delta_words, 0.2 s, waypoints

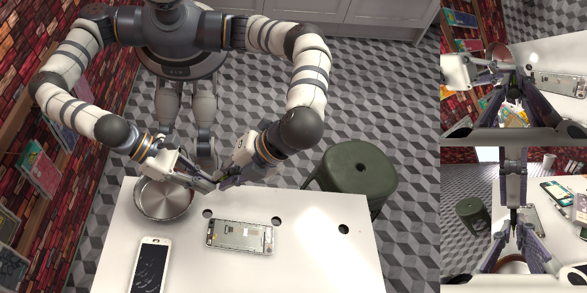R -19 634 357, 82 53 -21, -23 -2 -97, 11. L 17 596 350, -53 84 10, 82 54 -21, 11. Camera 745, 2 81 59, 100 -2 0

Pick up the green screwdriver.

R right 0 close 10 L right 0 tipaway 0 open 8
